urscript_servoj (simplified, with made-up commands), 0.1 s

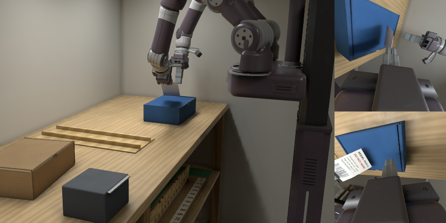R joints 28 49 -4 102 24 42 -45, 445 -322 149, 1 31 -95, -4 -95 -31, 0. L joints -20 42 21 101 -76 -52 109, 430 -128 177, 8 -84 -54, 4 -53 84, 0. Torso joints 763. Base. Camera -76 1446 447, 30 -92 -23, -95 -31 2
right: servoj([0.4851, 0.8635, -0.0638, 1.7876, 0.4197, 0.7398, -0.7860])
right: rq_move(255)
left: servoj([-0.3498, 0.7283, 0.3599, 1.7603, -1.3251, -0.9064, 1.8951])
left: rq_move(254)
set_torso([0.763])
set_base([0.000, 0.000, 0.0000])

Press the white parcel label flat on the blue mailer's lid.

right: servoj([0.4854, 0.8641, -0.0638, 1.7870, 0.4200, 0.7412, -0.7865])
left: servoj([-0.4497, 0.8748, 0.2339, 1.5608, -1.4901, -0.8691, 2.1439])
left: rq_move(255)
set_base([0.000, 0.000, -0.0002])
